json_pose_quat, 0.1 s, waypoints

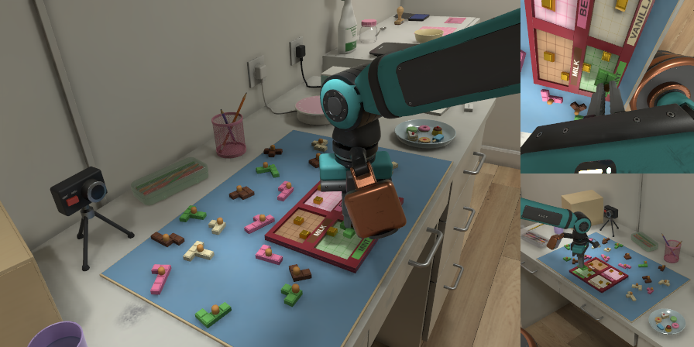R 556 -116 71, 0 -1 -100, -82 -58 1, 10. Camera 261 430 527, 59 -64 -50, -77 -64 -9
{"arm": {"position": [0.556, -0.116, 0.071], "rotation": [0.004, 0.888, -0.461, 0.001], "gripper": 0.010}}

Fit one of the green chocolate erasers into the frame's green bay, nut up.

{"arm": {"position": [0.553, -0.094, 0.069], "rotation": [-0.001, 0.903, -0.430, -0.002], "gripper": 0.000}}
